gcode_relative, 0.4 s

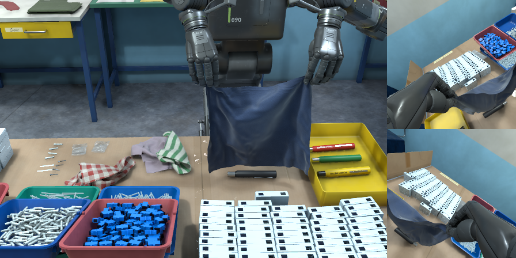R 594 -157 343, -2 18 -98, 100 10 0, 0, tips 14 42 125, 19 50 125, 4 48 126, -12 47 122, -28 49 109. L 593 93 344, -2 -21 -98, -99 10 0, 0, tips 14 -42 125, 21 -51 126, 4 -50 125, -13 -47 121, -28 -49 110. Base. Camera 1562 -225 808, -85 1 -53, 2 100 -1

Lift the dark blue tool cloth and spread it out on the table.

T1 G91 G1 X-0.5 Y1.4 Z-0.1 A0.0 B0.0 C0.0 S0.5
T2 G91 G1 X0.0 Y0.0 Z0.0 A0.0 B0.0 C0.0 S0.3
